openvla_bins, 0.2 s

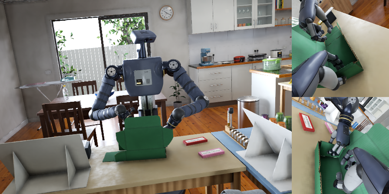R -19 252 1490, 26 96 10, 80 -15 -58, 12, tips 17 27 106, 18 66 107, 6 44 74, -10 40 66, -21 39 59. L 107 297 1478, 9 97 21, 100 -10 0, 22, tips 15 -30 123, 24 -66 125, 6 -67 125, -10 -43 57, -22 -42 51. Base. Camera 659, -9 -97 -21

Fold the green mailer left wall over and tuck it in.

132 126 134 130 154 134 33 128 128 128 128 128 128 128 128 128 128 128 128 128 128 128 128 128 128 129 129 129 18 128 128 128 128 128 128 128 128 128 128 128 128 128 128 128 128 128 128
